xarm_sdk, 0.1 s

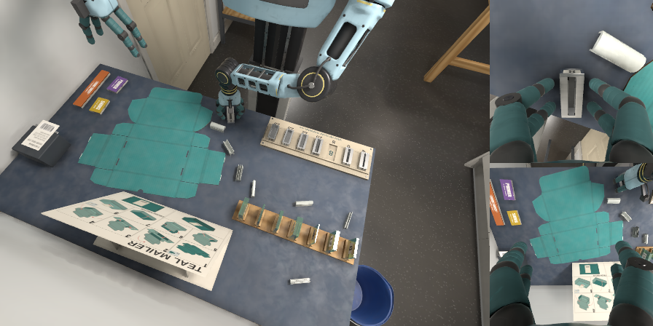R 333 -341 410, 0 0 -100, 0 100 0, 112, tips 19 -66 131, 19 66 131, -19 66 131, -19 -66 131. L 171 -104 26, 0 0 -100, 41 -91 0, 45, tips 19 31 131, 19 -30 131, -19 -30 131, -19 31 131. Base. Camera 736 155 830, -41 -14 -90, -35 94 2
right.set_servo_cartesian([333.0, -341.5, 409.8, 179.9, -0.1, 180.0])
right.set_gripper_position(850)
right.move_thumb(18.6, -65.9, 131.1)
right.move_index(18.6, 65.8, 131.2)
right.move_middle(-18.6, 65.7, 131.2)
right.move_ring(-18.6, -65.7, 131.2)
left.set_servo_cartesian([170.6, -104.0, 25.9, -179.9, -0.1, 24.5])
left.set_gripper_position(341)
left.move_thumb(18.7, 30.8, 131.4)
left.move_index(18.6, -30.2, 131.0)
left.move_middle(-18.6, -30.3, 130.8)
left.move_ring(-18.6, 30.7, 131.4)
base.move(0.0, 0.0, 0.0)

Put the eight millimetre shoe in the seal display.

right.set_servo_cartesian([332.8, -341.1, 409.8, 180.0, -0.1, 180.0])
right.move_index(18.6, 65.7, 131.2)
left.set_servo_cartesian([170.3, -103.8, 25.9, -180.0, -0.1, 24.5])
left.set_gripper_position(292)
left.move_thumb(18.7, 25.8, 131.4)
left.move_index(18.6, -25.2, 131.0)
left.move_middle(-18.6, -25.3, 130.8)
left.move_ring(-18.6, 25.7, 131.4)
